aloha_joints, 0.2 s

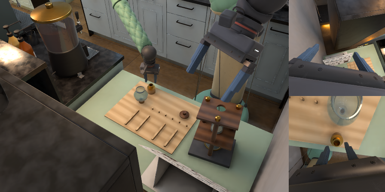R joints 82 51 -121 112 -112 58 -134, 627 -268 108, 0 0 -100, 39 -92 0, 48. L joints 123 -12 134 50 71 62 123, 1131 296 773, 56 -20 -81, -40 -91 -6, 110. Torso joints 900. Camera 1534 449 1164, -53 -46 -72, -60 80 -7
[2.154, -0.208, 2.334, 0.878, 1.235, 1.089, 2.153, 1.00, 1.423, 0.888, -2.106, 1.950, -1.957, 1.011, -2.345, 0.43, 0.900]

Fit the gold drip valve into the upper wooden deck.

[2.154, -0.208, 2.334, 0.877, 1.235, 1.089, 2.154, 1.00, 1.407, 0.880, -2.107, 1.933, -1.966, 0.999, -2.345, 0.43, 0.900]
